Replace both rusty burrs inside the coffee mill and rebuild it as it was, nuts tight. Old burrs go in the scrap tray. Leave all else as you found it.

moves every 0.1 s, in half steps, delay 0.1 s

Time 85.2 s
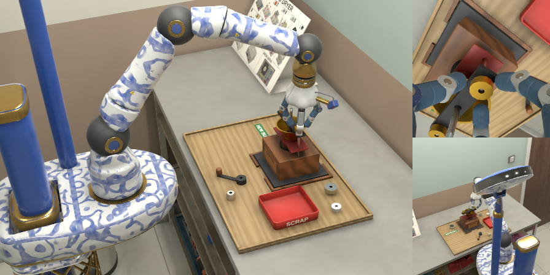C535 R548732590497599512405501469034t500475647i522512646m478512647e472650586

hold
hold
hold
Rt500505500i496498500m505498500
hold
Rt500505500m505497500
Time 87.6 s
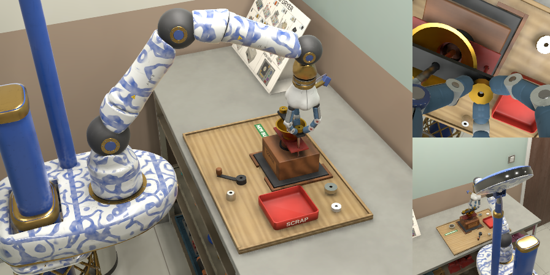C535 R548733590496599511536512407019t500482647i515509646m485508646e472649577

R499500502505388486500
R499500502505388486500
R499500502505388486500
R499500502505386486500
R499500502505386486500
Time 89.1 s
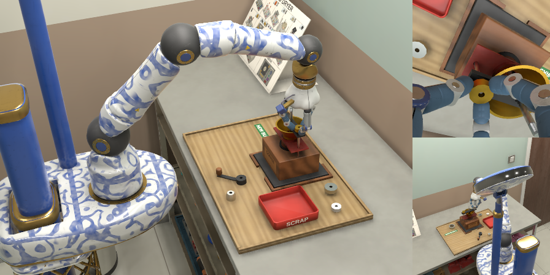C535 R548733591497599511455488588019t500482646i515509646m485509647e475652559

R498500500505388486500
R498500500505388486500i488492494
R498500500505390486500
R499500502505394486500
R498498500503412489500
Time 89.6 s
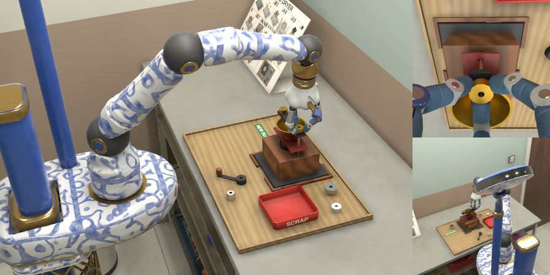C535 R548733591497599511400496504019t500482646i516508646m486509647e477654553

R498494500502438493500
R498492500503464495500i486493493m513491493
R500492500501486498500
hold
R500498502t500508497i490496495m509494495
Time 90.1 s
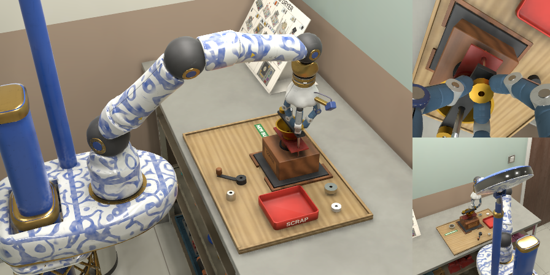C535 R548731591497599511404500472019t500482646i516508646m486509647e477655551

Ri489495495m510493495
hold
Rt500510496i488494494m511493494
R500494500t500511495i486493492m514491492
R498484500
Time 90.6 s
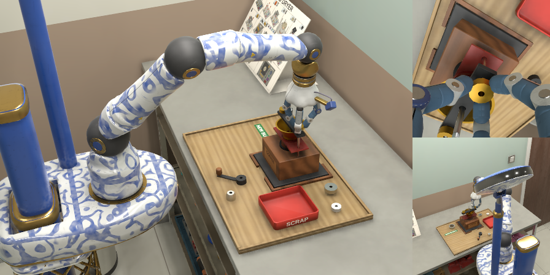C535 R548731591497599512404500473019t500482647i516509646m486509647e477655551

R498468500500506502500t500509496i488494494m512492493
R498452500499516502500t500508497i491495496m510494495
R491452506497540505500
R480466511496568507500
R468486521494590508500t500509496m511494494
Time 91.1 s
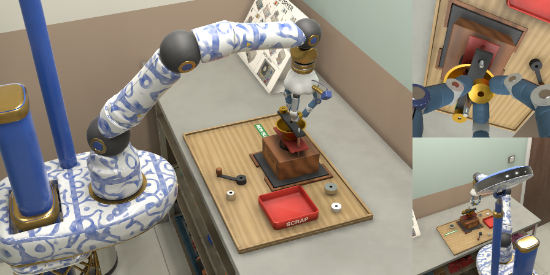C535 R546721592497599511400497503019t500482647i515509646m485508647e473651555

R454504528492604510500t500510495i489494494m513493493
R437516537492608510500t500511495i488493494m514492493
R427526544494610510500t500511495i487493493m514492492
R419534546494610508500
R415542548494608508500
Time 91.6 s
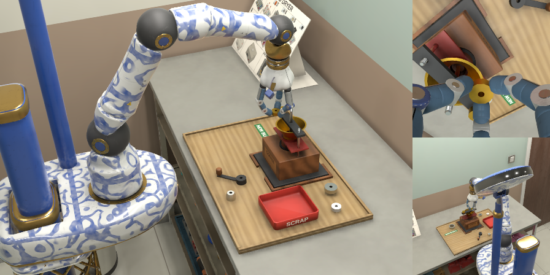C535 R528726602499600506451494587019t500482647i515509646m485509647e459640565

R415548548493604506500
R417554548495602505500
R421562547497602505500
R426570542495600503500
R433578538495600503500
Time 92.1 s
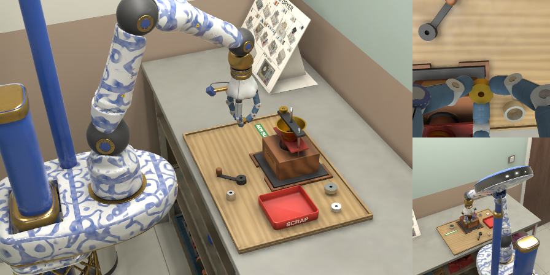C535 R506743615500600502545498589019t500482647i515509646m485509647e450637574

R441586534496600501500
R453590526498598499500
R466594521498594499500
R478584512498578500500
R489566505500552500500
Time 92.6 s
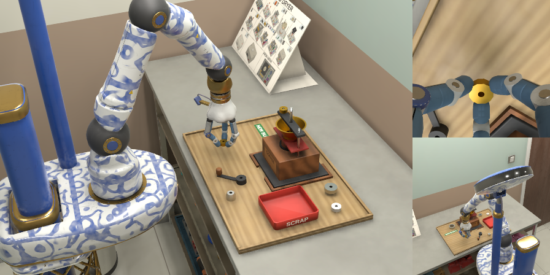C535 R495767621501600498597500524019t500482647i515509646m485509647e458642586

R496542501500528498500e525516518
R498522500e517510508
R500510500t500509496i489494494m512493493
Rt500507497i491495496m510494495
Rt500509496i490494495m512493494
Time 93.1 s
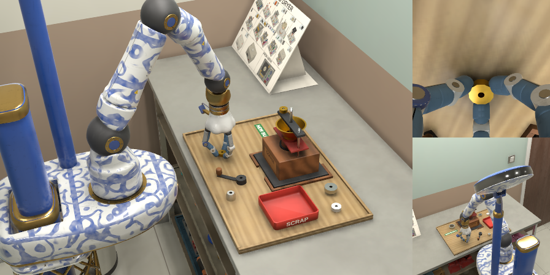C535 R494774622501600498599499511019t500482646i515509646m485509647e462645589

Rt500510496i489493494m513492493
Rt500511495i487493493m514491492
Rt500505498i493496497m507495497
R500500500t500499500i500500501m500500501
Ri501500500m499501500
Rt500498500i502501500m499501500
R500498500t500498500m499501499
R500494500t500497500i502501500m498501500
R500484500500502500500t500492500i508504500m492505499
R502468500500508500500
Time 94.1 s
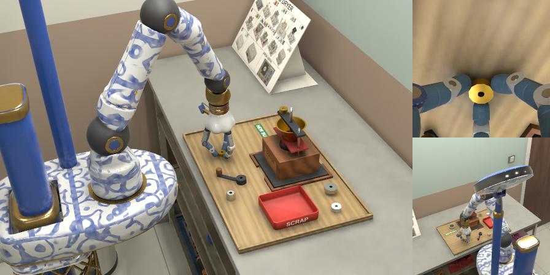C535 R494773622501600498599499511026t500478647i518510646m482510647e461644588

R506446499500520500500t500494500i506503501
R514424498500534498500
R526410497498546499500
R539406498498558499500
R555410496498564499500
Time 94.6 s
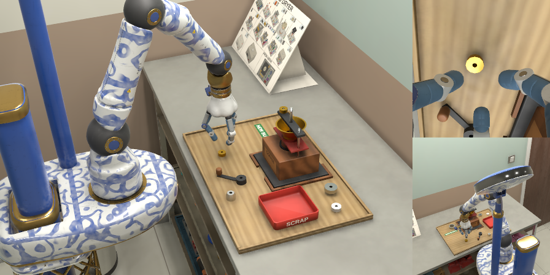C535 R499754621502600497598497481041t500471647i525514647m475515646e450638583

R568416493497564497500
R579424492497566497500
R585434493497570495500
R593444491497574495500
R597452492496580493500
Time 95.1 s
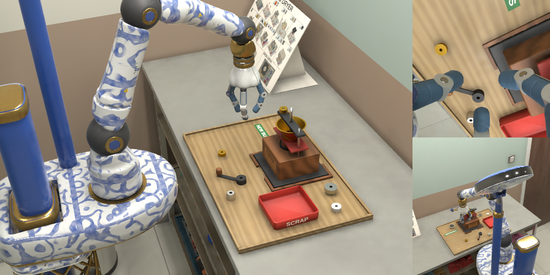C535 R518733619502600493567494426042t500471647i525514647m475515646e455640585

R593462491496584491500
R579476492498588490500
R559486495498578490500
R534496497498556492500
R516500498499532494500
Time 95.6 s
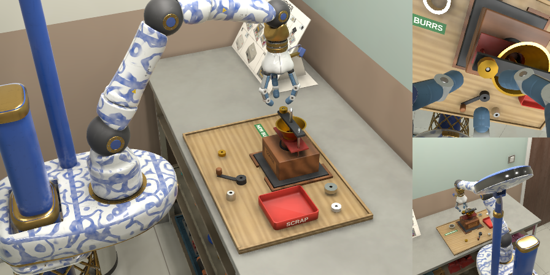C535 R539725618503599489498489401042t500471647i525514647m475515646e465647591

R504498499500512498500
R500500500
hold
hold
R500508498504500501500t500501499i498499499
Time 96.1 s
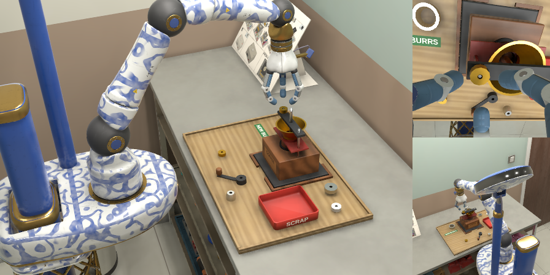C535 R540725617503599489489489401042t500471647i525514647m475515646e466648592

R501518498509500502500t500505499i494497498m504497499
R503530495513498503500t500502500i498499500m501499501
R503536495516498504500t500501500i497499500m502499500
R501528498511498503500t500505499i493496498m507496498
R501516498506498500500t500500501i501501500m501500500
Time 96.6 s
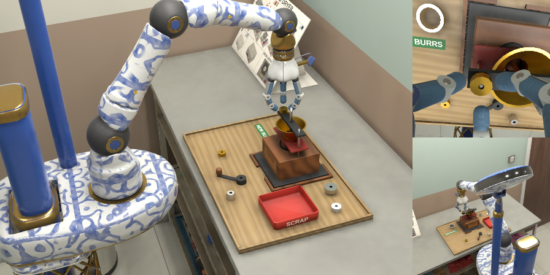C535 R540732617500600498490498401036t500474646i522512646m477513646e468648589

R500508500t500499501
hold
Rt500499500m498501501
hold
Rt500504499i498499500m502498500
Rt500506500i497498501m504497500
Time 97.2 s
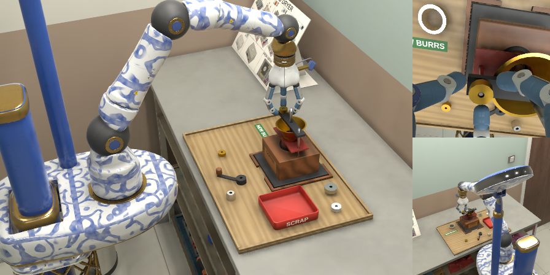C535 R541733617500600500490500400035t500475647i522513646m478513647e468648589

Rt500505500
Rt500504500i496498500m504497500
Rt500505500i495497500m505497500
Rt500505500i495497500
Rt500499500i495497500m505498500
